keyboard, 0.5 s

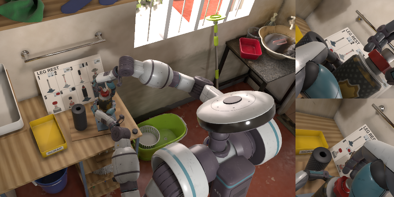R -145 1253 1094, 0 100 -1, -96 0 28, 66, tips 22 15 153, 30 102 155, 6 102 154. L -147 1357 1100, 3 16 99, 100 1 -4, 68, tips 30 -11 153, 31 -99 155, 6 -101 154. Base. Camera 2348, 6 76 65, 100 -8 0

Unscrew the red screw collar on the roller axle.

R> x15 thumb 0 5 0 index 0 -7 0 middle 0 -7 0 L> x15
